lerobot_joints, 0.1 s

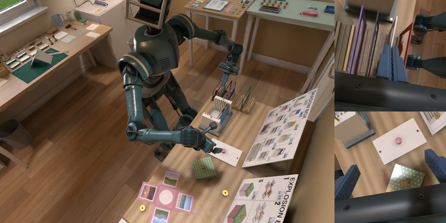R joints 52 47 -24 81 -92 101 -54, 529 -302 193, 14 56 -82, 97 -24 -1, 110. L joints 41 49 -40 117 -93 85 -35, 391 135 119, -3 -54 -84, -100 -1 4, 1. Torso joints 396. Base. Camera 729 -748 1011, -44 46 -77, 81 58 -12
{"right_j1.pos": 52.2, "right_j2.pos": 46.9, "right_j3.pos": -23.6, "right_j4.pos": 81.1, "right_j5.pos": -92.2, "right_j6.pos": 100.5, "right_j7.pos": -54.4, "right_grip.pos": 100, "left_j1.pos": 40.8, "left_j2.pos": 48.9, "left_j3.pos": -40.2, "left_j4.pos": 117.2, "left_j5.pos": -92.5, "left_j6.pos": 85.3, "left_j7.pos": -35.5, "left_grip.pos": 1, "t1.pos": 395.6, "forward.pos": 0.0, "left.pos": 0.0, "turn_left.pos": 0.0}

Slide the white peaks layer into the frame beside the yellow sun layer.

{"right_j1.pos": 52.2, "right_j2.pos": 46.9, "right_j3.pos": -23.6, "right_j4.pos": 81.2, "right_j5.pos": -92.3, "right_j6.pos": 100.5, "right_j7.pos": -54.4, "right_grip.pos": 100, "left_j1.pos": 44.8, "left_j2.pos": 48.6, "left_j3.pos": -38.9, "left_j4.pos": 118.2, "left_j5.pos": -89.6, "left_j6.pos": 88.4, "left_j7.pos": -32.6, "left_grip.pos": 0, "t1.pos": 395.7, "forward.pos": -0.1, "left.pos": -0.1, "turn_left.pos": 0.0}
